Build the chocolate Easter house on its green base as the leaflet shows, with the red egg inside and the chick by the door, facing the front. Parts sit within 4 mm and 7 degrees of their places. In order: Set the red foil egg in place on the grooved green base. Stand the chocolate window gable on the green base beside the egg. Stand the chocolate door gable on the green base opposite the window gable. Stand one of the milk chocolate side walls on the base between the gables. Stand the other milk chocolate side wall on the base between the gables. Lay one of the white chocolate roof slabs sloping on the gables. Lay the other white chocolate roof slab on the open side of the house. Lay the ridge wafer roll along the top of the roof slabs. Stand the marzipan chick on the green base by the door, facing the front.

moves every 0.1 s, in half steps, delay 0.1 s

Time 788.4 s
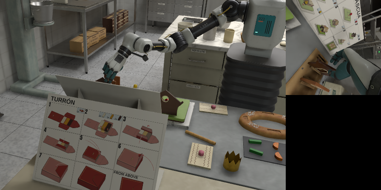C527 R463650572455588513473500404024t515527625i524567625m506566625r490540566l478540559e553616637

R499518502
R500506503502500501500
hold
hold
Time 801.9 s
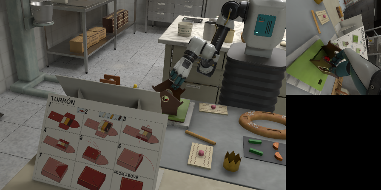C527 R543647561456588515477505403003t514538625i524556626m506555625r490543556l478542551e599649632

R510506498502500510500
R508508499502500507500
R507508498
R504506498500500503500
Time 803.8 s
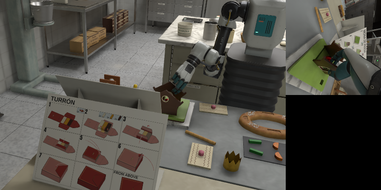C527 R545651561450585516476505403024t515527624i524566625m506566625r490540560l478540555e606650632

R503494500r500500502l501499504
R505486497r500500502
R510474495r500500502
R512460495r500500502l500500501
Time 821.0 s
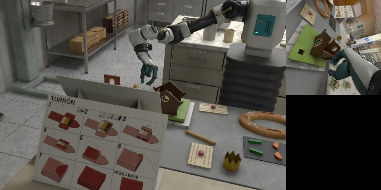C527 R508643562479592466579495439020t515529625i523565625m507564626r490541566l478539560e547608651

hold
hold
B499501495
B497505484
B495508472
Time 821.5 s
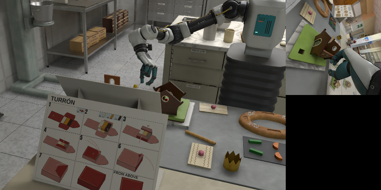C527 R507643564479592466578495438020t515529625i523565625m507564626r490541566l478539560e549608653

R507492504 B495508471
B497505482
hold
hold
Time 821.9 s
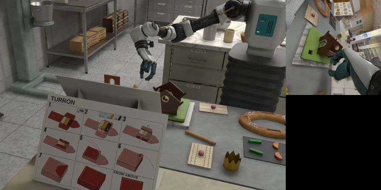C527 R507642575476591467574496433020t515529625i523565625m507564626r490541566l478539560e553608660

hold
hold
hold
hold
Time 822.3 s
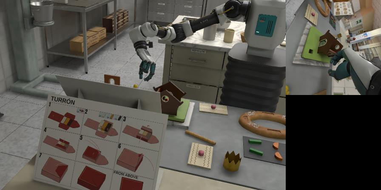C527 R506643574477592468574495433020t515529625i523565625m507564626r490541566l478539560e553608660

hold
hold
hold
R494496500500504500500t500498500i500502500m500502500
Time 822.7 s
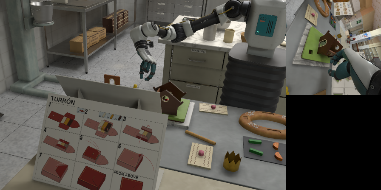C527 R506643575476592467574496433020t515529625i523565625m507564626r490541566l478539560e553608660

R485496503499510502500
R469496505497520503500
R457498508499528504500
R445496509499534504500
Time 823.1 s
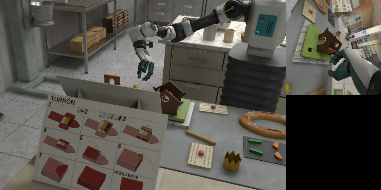C527 R501643575472591469567496426024t515527625i523566625m507566626r490541566l478539560e552607661

R441496508499536504500
R440498509498536506500
R441498511499538507500
R443498518499538507500
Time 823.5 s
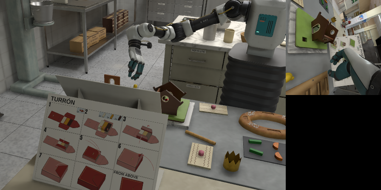C527 R488643578462590477546497411024t515527625i523567625m507566626r490541566l478539560e552607660

R447498523499538507500
R453502534500538506500
R459504539500538506500
R463506547500538506500
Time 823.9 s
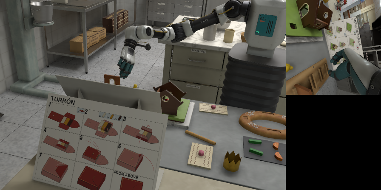C527 R476644584454588489519498402024t515527625i523567625m507566626r490541566l478539560e553607663

R467508551502536507500
R469508555502536507500
R470508554502536507500
R474506549502534504500
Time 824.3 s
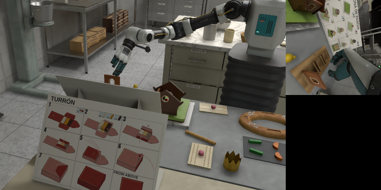C527 R468646596450586503493499400024t515527625i523567625m507566626r490541566l478539560e554606670

R478506542502528504500
R484502528502520504500
R492500519502512501500
R499498507502506501500
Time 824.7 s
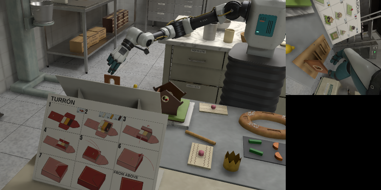C527 R463648604449585513475500403024t515527625i523567625m507566626r490541566l478539560e554606672

hold
hold
hold
hold
R502508501
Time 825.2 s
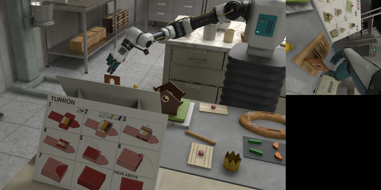C527 R463648604449585515473500404024t515527625i523567625m507566626r490541566l478539560e554606672

R497518503
R494528500
R493532502
R496530502
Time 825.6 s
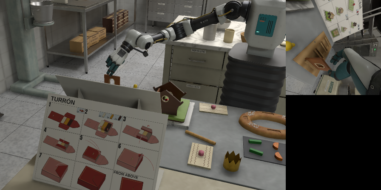C527 R461653605449585515473500404024t515527625i523567625m507566626r490541566l478539560e556610668

R497518503
R500506500
hold
hold
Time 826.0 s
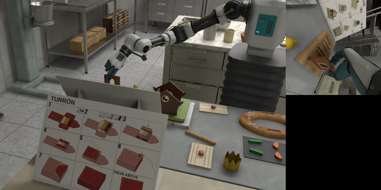C527 R460657605449585515473500404024t515527625i523567625m507566626r490541566l478539560e556612666

R504496501t500506500i500496500m500494500
hold
Rt500506500i500496500m500494500
Rt500505500i500496500m500494500
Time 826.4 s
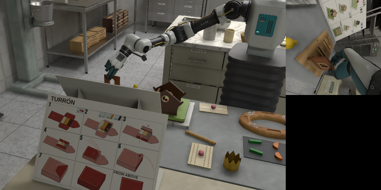C527 R460657605449585515473500404014t515533625i523563625m507561626r490541566l478539560e556612666

Rt500505500i500496500m500494500
Rt500505500i500495500m500494500
Ri500495500m500494499
Rt500500499i500495500m499499499
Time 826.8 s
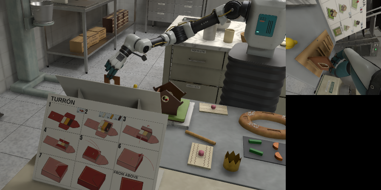C527 R460657605449585515473500404006t515536625i523558625m507556627r490541566l478539560e556612666

R503498500498500499500t500500499i500495500
Ri500495500
Rt501507498i500499499m500496498
Rt501513497i499497498m500494498r500500498l501501498
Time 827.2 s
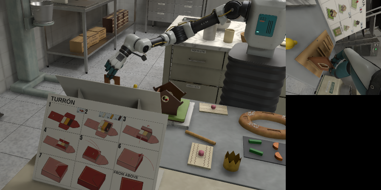C527 R460657605449585514473500404005t515534625i524554626m506555625r490541566l478539560e556612666

Rt502518495i499495497m500492497r500500497
Ri498493497l501500497
Rm499491496r500500497l501500497
Rr500500497
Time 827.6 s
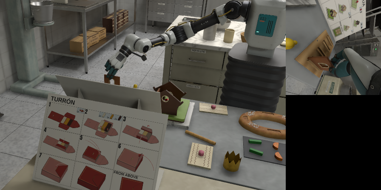C527 R460657605449585514473500404003t515537625i523555625m507555626r490541563l479539557e556612666

Rr500500497l500500498
Rr500500497l500500498
hold
Rr500501497l500501498
hold
R502496501
Rr499501498l500501498
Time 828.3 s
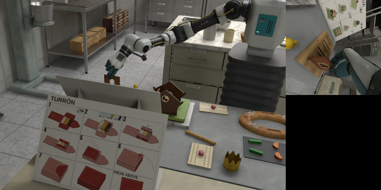C527 R460657605449585514473500404003t515537625i523555625m506555626r490541558l479540552e556612666

hold
hold
R503482500
R503464500
R505444497499498502500
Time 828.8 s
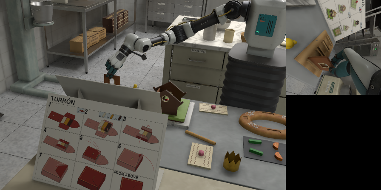C527 R460654605449585514473500404003t515537625i523555625m506555626r490542556l478541551e555610667

R512432492500494500500
R528428476500486500500
R544430461500478500500
R553430450500470500500
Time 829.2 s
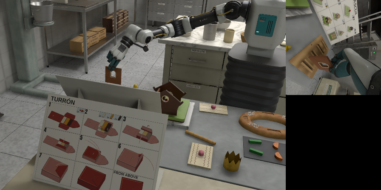C527 R465641600448585509482500402003t515537625i523555625m506554625r490542556l478541551e553601673

R557424441500466500500
R560422438500464500500
R559424440500464500500
R560424438500462500500
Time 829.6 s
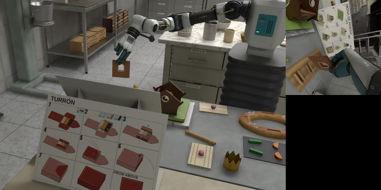C527 R476625587447585496508500400003t515537625i523555625m506554625r490542556l478541551e550596672

R560426438498462499500
R560426438500464500500
R560430438500464500500
R562442442500464500500
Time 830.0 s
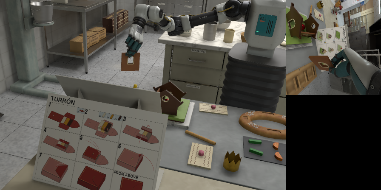C527 R489611573450585482534500406003t515537625i523555625m506554625r490542556l478541551e549600659

R568454447501462498500
R574472453501462498500
R577490458500462500500
R581508463500462500500
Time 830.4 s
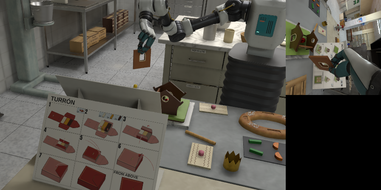C527 R504605562457585469559500419003t515537625i523555625m506554625r490542556l478541551e550603647

R582520467498462499500
R584526469498462499500t500515495i499494498r500501500
R583528470500462500500
R585528470500462500500
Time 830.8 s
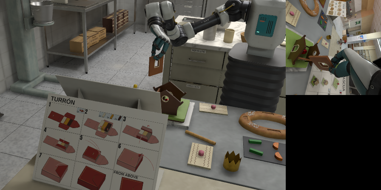C527 R521611554467585458579500439003t515537625i523556625m506554625r490542556l478541551e553609643

R587528469501462498500
R581528469501462498500
R577526471500464500500
R565530476500472500500
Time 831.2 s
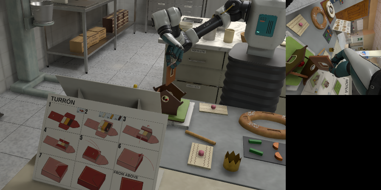C527 R539617547481585451593500463003t515537625i523556625m506554625r490543556l478541551e559616634

R550534482500478500500
R529532490
R513524498500496500500
R506512502
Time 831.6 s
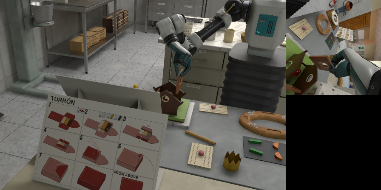C527 R545625544486585449596500473003t515537625i523556626m506554625r490543556l478541551e563621631

R503502503m499491495
hold
hold
hold
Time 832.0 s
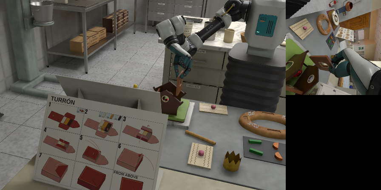C527 R545625544486585449596500473003t515537625i523556626m505554625r490543556l478541551e563621631

R503498500502496501500
R504500501502494501500
R504500501503492503500
R503502503503492503500
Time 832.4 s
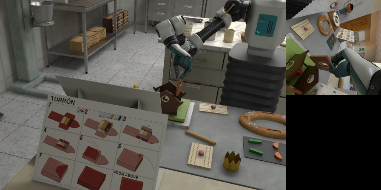C527 R546626545487585450597501476003t515537625i523556626m505554625r490543556l478541551e564621629

R504504501503494503500
R504510501503494503500
R503526500
R502542501
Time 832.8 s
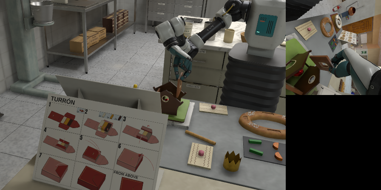C527 R546629544488586451598503481003t515537625i523556626m505554625r490543556l478541551e565622628

R503550503
R503550503t499515495i499493497m500493497
R503558500
R501560496i500495498
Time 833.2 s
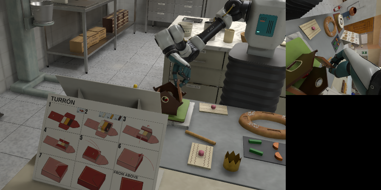C527 R546640546488586450598503481004t514535625i523554624m506554625r490543556l478541551e568626630

R499550492
R498538490t502516495i499498500m500490496
R498524493
Rt503513496i500504502
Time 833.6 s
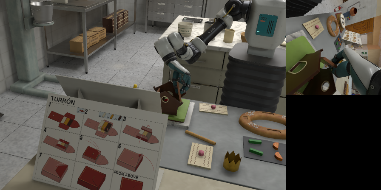C527 R547646545488586450598502481000t513538624i522548623m506558626r490543556l478541551e569628631

Rt504514495i500501500m499489496
hold
hold
R497504495
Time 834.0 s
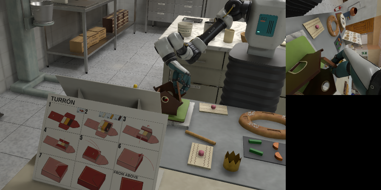C527 R546646545488586450598502482000t513538624i522548622m506558626r490543556l478541551e570628631

R497496495
R498488496
R498478496
R500466497
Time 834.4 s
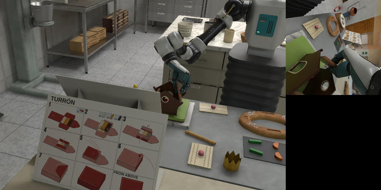C527 R546644545489586451598502481000t514539624i522550623m506558627r490543556l478541551e569627630

R501456498
R502452501t500512496i499497499
R503450503
R504456501
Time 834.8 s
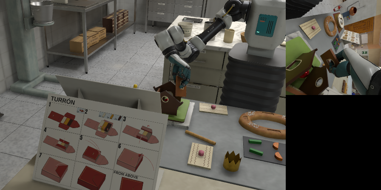C527 R545635545488586451598503481000t516540624i522551624m505555626r490543556l478541551e566624629

R504468501t498511496i499496498
R503480500
hold
hold
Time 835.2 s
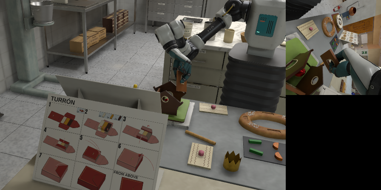C527 R546631545488586451598503481000t515540624i522551623m505555626r490543556l478541551e565623628

hold
Rt497511496
hold
hold
B500499504
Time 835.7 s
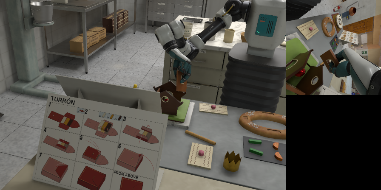C527 R546631545488586451598503481000t515539624i522551623m505555626r490543556l478541551e565623628

B501496515
B502491530
Rt496511496i500496499 B503486544
B504483557
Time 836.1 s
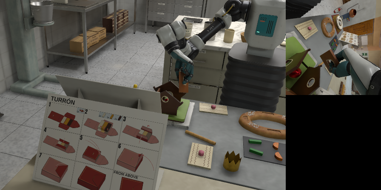C527 R549631538491586450599503487000t515539624i522551623m505555626r490543556l478541551e563623621

B505480566
B505479571
B505479571
B505480567
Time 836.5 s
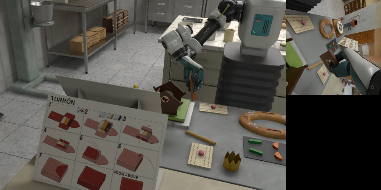C527 R560631518501586449600503506000t514539624i523550623m505555626r490543556l478541551e558623601

B504482560
B503486549
B503490536
B502494520
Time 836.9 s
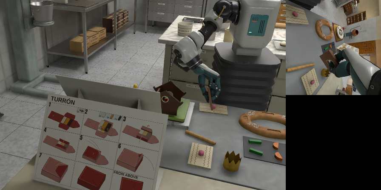C527 R574631503509586450597503523000t514539624i523550623m505555626r490543556l478541551e558623587

hold
hold
hold
hold
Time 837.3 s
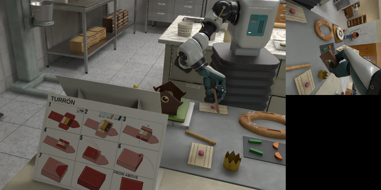C527 R576631501510586450597503525000t514539624i523549623m505555626r490543556l478541551e558623585

hold
hold
hold
hold
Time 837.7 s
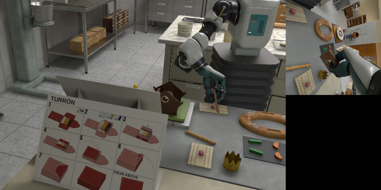C527 R576631501510586450597503525000t514539624i523549623m505555626r490543556l478541551e558623585

hold
R494496513503500503500
R484494526507502504500
R470492545513502506500
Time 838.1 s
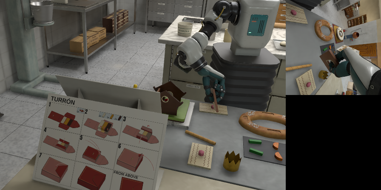C527 R574631504509587452597503524000t514539624i523549623m505555626r490543556l478541551e556622587

R458492562518504510500
R448490574522504511500
R443490580525504513500
R440492583527506512500
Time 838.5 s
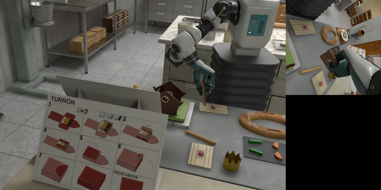C527 R563630519500594466597508522000t514539624i523549623m505555626r490543556l478541551e543617597

R442492584527506512500
R443490583527506512500
R444492579527506512500
R453504565521506510500
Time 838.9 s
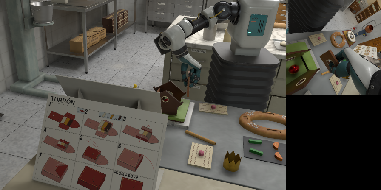C527 R550629537491598485597512520000t514539624i523549623m505555626r490543556l478541551e530604610

R466514550518504507500
R482520527510502503500
R494520510
R500512503
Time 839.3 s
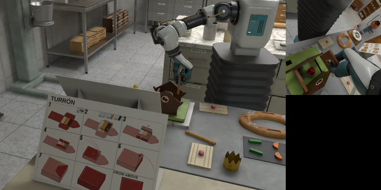C527 R545634544487599493597514519000t514539624i523549623m505555626r490543556l478541551e526597617

hold
R503496500
hold
hold
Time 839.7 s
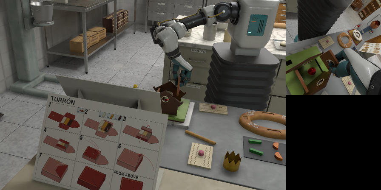C527 R545634544488599493597514519000t514539624i523549623m505555626r490543556l478541551e526598617

R503498500502504501500
R504500498500506503500
R504502498500506503500
R503504500499506502500
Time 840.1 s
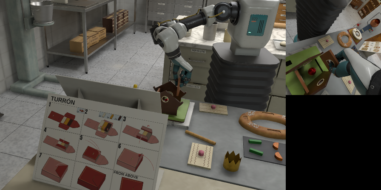C527 R545635544486599493598515516000t514539624i523549623m505555626r490543556l478541551e526598617

R504510498499506502500
R503518500
R503532500
R503542500
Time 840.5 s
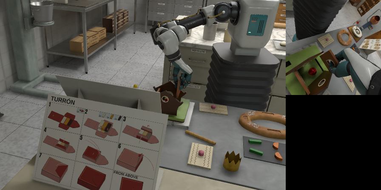C527 R545640544485599493598516513000t514539624i523549623m505555626r490543556l478541551e526600618

R503546500
R503548500
R502548501
R502546501
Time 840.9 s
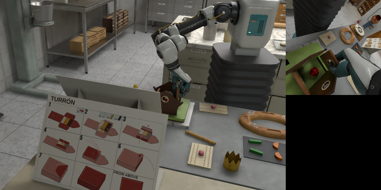C527 R545651544485599494598515513000t514539624i523549623m505555626r490543556l478541551e530607618

R503534500
R504522501
R503510500i499496498
R502502501
